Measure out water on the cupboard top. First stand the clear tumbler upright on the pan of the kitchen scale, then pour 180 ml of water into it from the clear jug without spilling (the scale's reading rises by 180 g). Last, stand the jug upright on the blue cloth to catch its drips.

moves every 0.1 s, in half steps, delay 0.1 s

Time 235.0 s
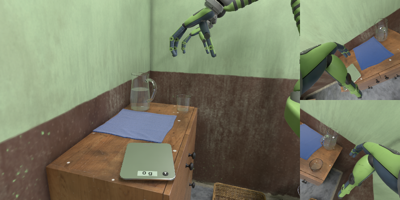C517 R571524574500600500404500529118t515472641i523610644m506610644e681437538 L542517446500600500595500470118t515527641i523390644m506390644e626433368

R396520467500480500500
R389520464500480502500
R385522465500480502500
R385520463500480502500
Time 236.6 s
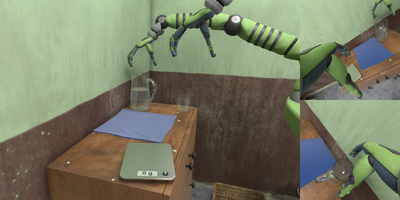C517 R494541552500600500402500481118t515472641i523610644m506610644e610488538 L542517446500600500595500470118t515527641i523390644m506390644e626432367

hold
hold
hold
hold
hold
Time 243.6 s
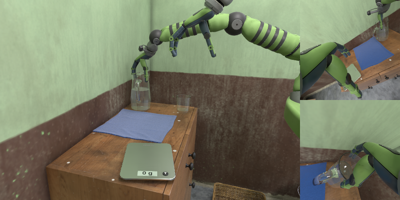C517 R490560550499600501437499577093t516494645i524602644m506604644e601487510 L542517446500600500595500470118t515527641i523390644m506390644e626432367

Ri500501500m500501500
Rt500493499i500506500m500505500
Rt500486497i499509500m500506500
Rt500481495i499507500
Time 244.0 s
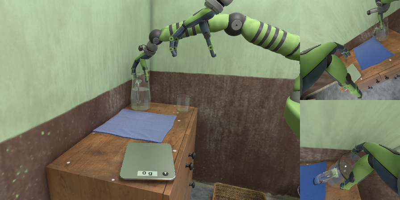C517 R491560550500600500437500578103t516489646i524607644m506608644e601488511 L542517446500600500595500470118t515527641i523390644m506390644e626432367

Rt500487496i500502500m500501500
Ri500499500
hold
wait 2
R503480504t500499500 L506512515508496499500t500496502i500505500m500505500
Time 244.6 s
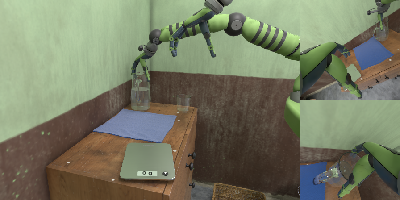C517 R491560550500600500437500578118t515473641i523611644m506611644e601488511 L542517446500600500595500470118t515527641i523390644m506390644e626432367

R503460508 L509526531516494500500
R503430508 L514544550524490498500i500505500m500505500
R509412507 L516556562530488497500t500497501i500501500m500501500
R531406505 L519566570534486497500t500499500i500501500m500501500
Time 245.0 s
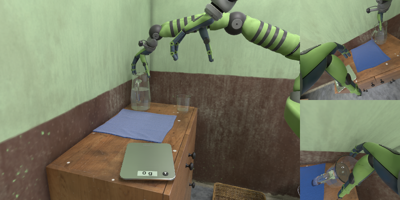C517 R491552551500600500437500578118t515472641i523611644m506611644e602487511 L543522452501599510596502474113t515523642i523395644m506395644e625433369

R556412510 L517568572536484498500
R573430513500498500500 L518562566534486499500
R577450512500496500500 L517552558530488497500
R575466513500494498500 L516546552526488498500
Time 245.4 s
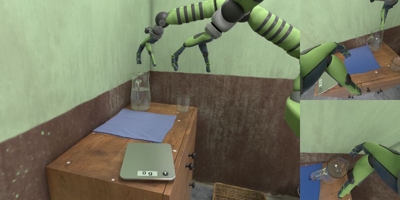C517 R500538553499600500437500577118t515472641i523611644m506611644e609473512 L545534466500595530598505483112t515522643i523395644m506395644e621433376

R573474515500492498500e562430519 L514546549524488498500e470512541
R574480519500488498500 L514548550524488498500e452520528
R576482521500484500500 L512548549526488498500e435530512
R578484522500482500500 L514548552528488498500e425538510
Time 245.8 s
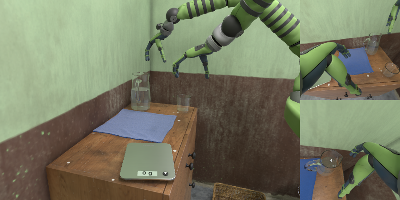C517 R513534556500600500432500573118t515472641i523611644m506611644e621459514 L548542476499590544599505491112t515522642i523395644m506395644e616435384

R582484522500480500500 L514550554530488497500e419546512
R585484523500480500500 L515550558530490499500e402562505
R580484522500482498500 L514550554528490498500e383582488
R574486519500484498500 L514544549526490498500e372602473
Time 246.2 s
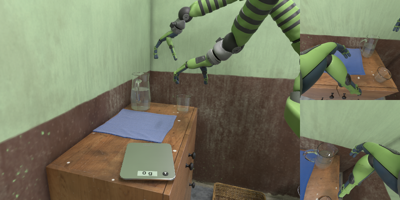C517 R527531561499600500424499565118t515472641i523611644m506611644e635448519 L550552486497581558600505498112t515522642i523395644m506395644e602443386

R568486518500484498500 L511540545524490498500e374618469
R570486520500484500500 L511542547524490498500e375638475
R578484522498482500500 L514546552526490498500e376662485
R584484521498480500500 L515552556528488498500e384684496
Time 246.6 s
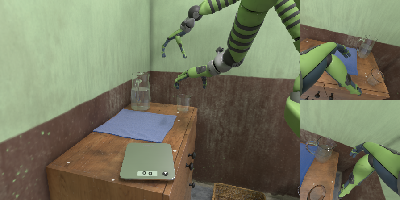C517 R539529564500600501417500556118t515472641i523611644m506611644e647442525 L552559496494572569600503505112t515522642i523395644m506395644e580462381

R595482526500478500500 L512558567528488498500e399696514
R604480529500474500500 L510568577526490498500e424696542
R610480532500474498500 L505570586520492499500e443684553
R608480532498474498500 L501568587512496500500e464670556
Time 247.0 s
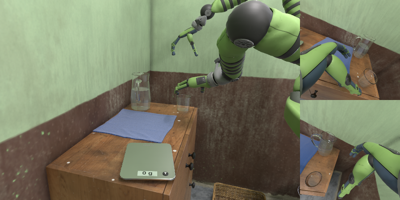C517 R556526569499600501410499544118t515472641i523611644m506611644e664438531 L553569509490561579599500513112t515522642i523395644m506395644e561495383

R593482526498478498500 L497556573506498501500e481642549
R574486519500482500500 L495544557e491616536
R548490511e537498502 L498526537e497574523
L498512516
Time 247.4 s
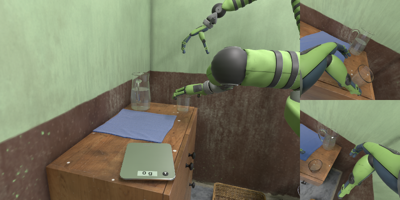C517 R572524574500600500405499531118t515472641i523611644m506611644e679435535 L552579522489558581599500514112t515522642i523395644m506395644e557521392

hold
hold
hold
hold
hold
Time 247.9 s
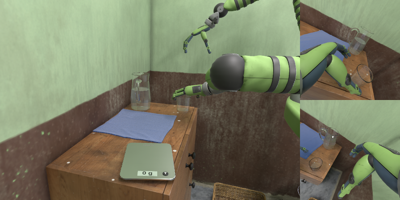C517 R574524574500600500405500531118t515472641i523611644m506611644e682435535 L552580523489558581599500514112t515522642i523395644m506395644e557526394

hold
R499496496 L503498495
hold
hold
R502498498
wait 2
L500508516
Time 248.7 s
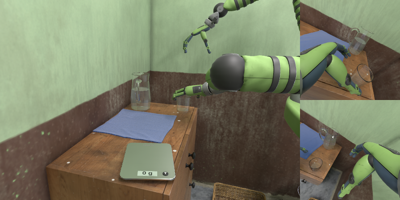C517 R573523574500600500405500531118t515472641i523611644m506611644e682435535 L552580523488558581599500514112t515522642i523395644m506395644e557526393

L498520537
R502498498 L497534557
L496540567
L498540565
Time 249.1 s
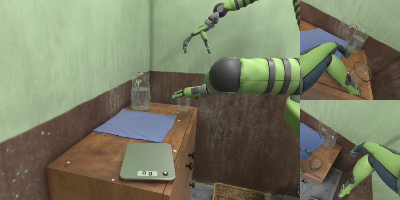C517 R573523574500600500405500531118t515472641i523611644m506611644e682435535 L552584530489558581599500514112t515522642i523395644m506395644e557528399

L499534559
L499526545
L497520535
L499512518
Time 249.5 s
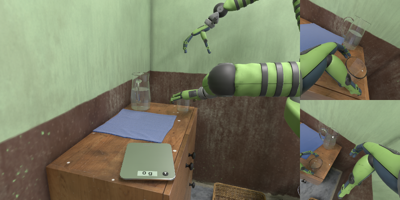C517 R573523574500600500405500531118t515472641i523611644m506611644e682435535 L551590540489558581599500514112t515522642i523395644m506395644e560534409

hold
L502498500
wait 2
Lt500493500i500506500m500506500
Lt500492503i500511500m500511500
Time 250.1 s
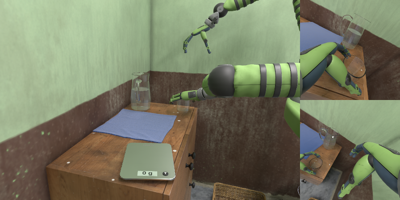C517 R573523574500600500405500531118t515472641i523611644m506611644e682435535 L551591542489558581599500514112t515522642i523395644m506395644e561535412

Lt500488500i500512500m500512500
Lt500489500i500512500m500512500
Lt500488500i500512500m500512500
Li500512500m500512500
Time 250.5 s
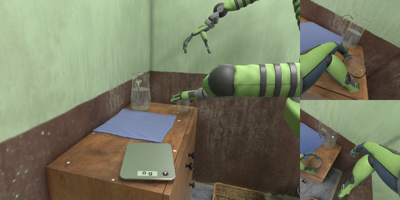C517 R573523574500600500405500531118t515472641i523611644m506611644e682435535 L551591542489558581599500514082t516508644i523411644m506410644e561535412

Li500511500m500512500
Lt500497498i500505500m500499500
Lt500489504m500504499
Lt500475507i499517497m500510497
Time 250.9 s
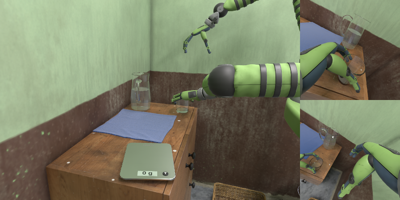C517 R573523574500600500405500531118t515472641i523611644m506611644e682435535 L551591542489558581599500514087t515515642i524414645m506413645e561535412

Lt501463506i498527495m500517496
Lt502462502i497528494m500518496
hold
Li497530493
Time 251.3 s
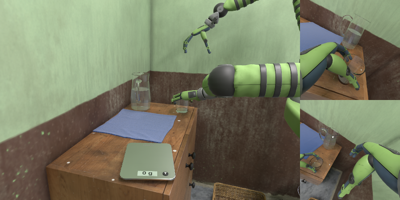C517 R573523574500600500405500531118t515472641i523611644m506611644e682435535 L551591542488558581599500514083t515510644i524412645m506411645e561535412

Lt502462505
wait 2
L500476498
L497454494
L489434469502498500500
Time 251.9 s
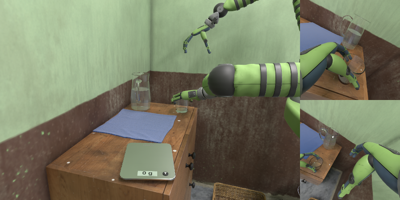C517 R573523574500600500405500531118t515472641i523611644m506611644e682435535 L551591542488558581599500514083t515509644i523412645m506411645e561535412

L478436439500496500500t503462504i498532493m500521495
L466454408500494500500
L461474393500494500500
L458490385500494500500e485502387
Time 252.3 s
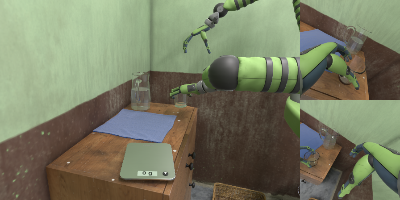C517 R573523574500600500405500531118t515472641i523611644m506611644e682435535 L546580531486558581599500517082t515509644i524411645m506412645e558527403

Re494502503 L458494383500494500500e491524378
L455496381500494500500e498522379
L456494383502494500500e505526376
L456496383500494500500t503461504m500519495e512526381
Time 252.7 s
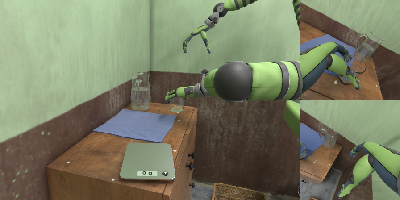C517 R573523574500600500405500531118t515472641i523611644m506611644e682436535 L538580510483558580598500521082t515509644i524411645m506412645e556529382

L458496383500494500500e518524382
L458496383500494500500e526534381
L456494383500494502500e532526382
L456496383500494500500e538518389
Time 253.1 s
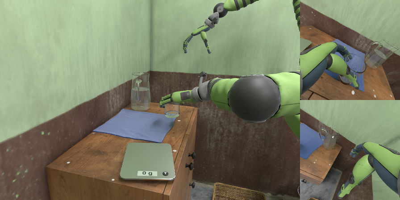C517 R573523574500600500405500531118t515472641i523611644m506611644e682436535 L530579490480558579597500524082t515508644i524410644m506412644e559534360

L456496383500492500500e545528388
L458496383502492500500
L458496383
L456494383500494502500e556506404
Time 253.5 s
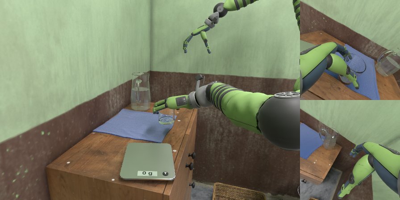C517 R573523574500600500405500531118t515472641i523611644m506611644e682435535 L522579469477557578596500529082t515508644i524410644m506412644e567538340

L456496383500494500500t504461504e561520412
L456496383500492500500e562512416
L458496383500492500500e561494422
L458496383500492502500e559476426
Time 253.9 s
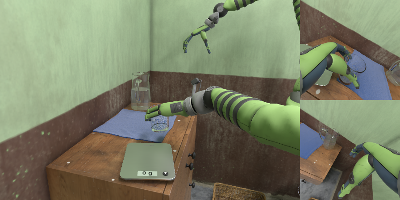C517 R573523574500600500405500531118t515472641i523611644m506611644e682436535 L514579451474557578595500532082t516508644i524410644m506412644e577540323

L458498385e560480432
L459504389500494500500e560506442
L462510399500494500500t501460504e556520453
L469512416500494500500e543514465
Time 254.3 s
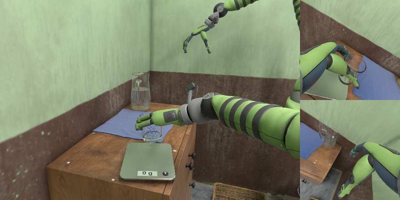C517 R573523574500600500405500531118t515472641i523611644m506611644e682436535 L505579428471558576593500536081t517507644i524410644m506412644e588537310

L476510435e531502475
L488506461e516498487
L495500483500498500500e507502495
hold
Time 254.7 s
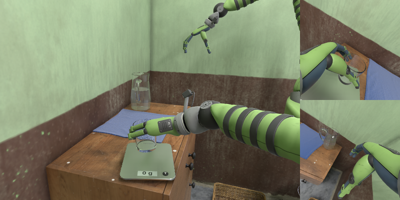C517 R573523574500600500405500531118t515472641i523611644m506611644e682436535 L501581417469557576593500538081t515507645i524410644m506411644e595539305

hold
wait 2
Lt503460503m500521494
L505498503
hold
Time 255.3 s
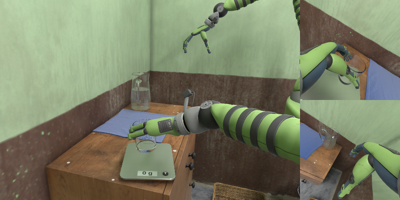C517 R573523574500600501405500531118t515472641i523611644m506611644e682435535 L501581417469558576592500538081t516507644i524410644m506411644e595539305

hold
L502496502
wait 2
L510504497499500504500
L515514494497500509500
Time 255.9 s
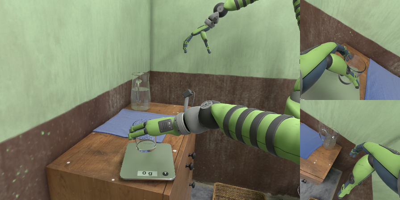C517 R573523574500600501405500531118t515472641i523611644m506611644e682435535 L501581417469558576592500538081t516506644i524409644m506411644e595539305

L519520493495500509500
L516518496495500507500e516540498
L512516498497500505500e514542500
L508514499e512542502
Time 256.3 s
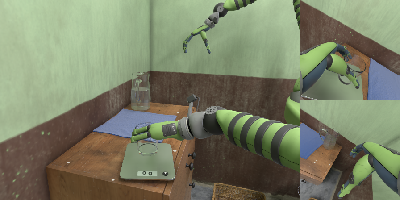C517 R573523574500600501405500531118t515472641i523611644m506611644e682435535 L503585416466558574592505538081t516506644i524409644m506411644e598545304

L506510499
hold
L502498500
hold
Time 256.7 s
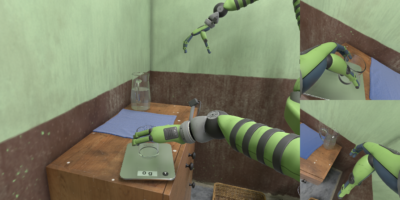C517 R573523574500600500405500531118t515472641i523611644m506611644e682436535 L504587416466558574592506538081t516506644i524409644m506411644e599551304

hold
Lt501480506i498517498m500511498
Lt499500500i500500501m500501500
Lt500502499i500499500m500499500
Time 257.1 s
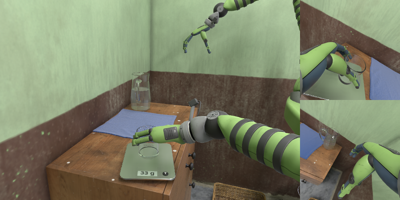C517 R573523574500600501405500531118t515472641i523611644m506611644e682435535 L504587416466558574592506538080t516506645i524410644m506411644e599551304

Lt500505500i500497500m500497500
Lt501499500i500498500m500498500
Lt501497500i500497500m500497500
Lt500510498i500491500m500489500
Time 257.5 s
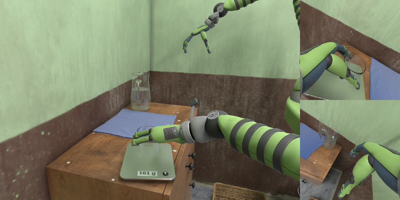C517 R573523574500600501405500531118t515472641i523611644m506611644e682435535 L504587416466558574592506538086t515508647i524407645m506408644e599551304

Lt500511498i500490499m500488499
Lt500515497
Lt500508497i499496499
Lt500504499m500499500
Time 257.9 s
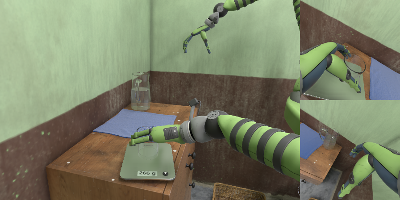C517 R573523574500600501405500531118t515472641i523611644m506611644e682436535 L504587416466558574592506538104t516517644i524398644m506398644e599551304

hold
hold
hold
hold
L508488487
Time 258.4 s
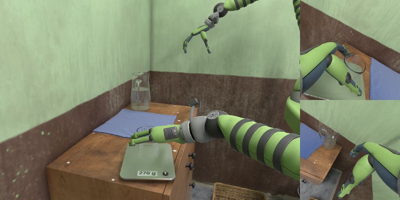C517 R573523574500600501405500531118t515472641i523611644m506611644e682436535 L504587416466558574592506538112t515523643i523396644m506396644e599550304

L517474469
L526458447
L530446435e558458455
L534434432e566458453
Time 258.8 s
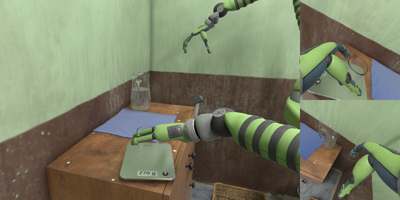C517 R573523574500600500405500531118t515472641i523611644m506611644e682435535 L506584411466558574592506538112t515523643i523396644m506396644e603547301

L532422434e562442458
L526410447e549418464
L521404462e535400474
Re500502500 L514410476e524404484
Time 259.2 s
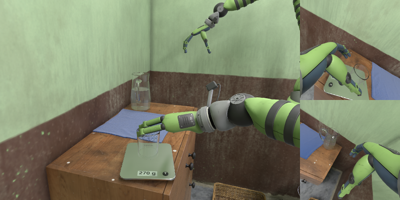C517 R573523574500600500405500531118t515472641i523611644m506611644e682435535 L511571400465558574592506539112t515523643i523396644m506396644e614537293

L511422482e521416491
L506452489
L505476495
L502492500
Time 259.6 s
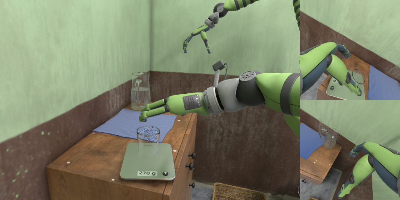C517 R573523574500600500405500531118t515472641i523611644m506611644e682436535 L513557396466558574592506538112t515523643i523396644m506396644e618522291

hold
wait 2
L503500506500502500500
L506502515504504497500
L509504529505508495500
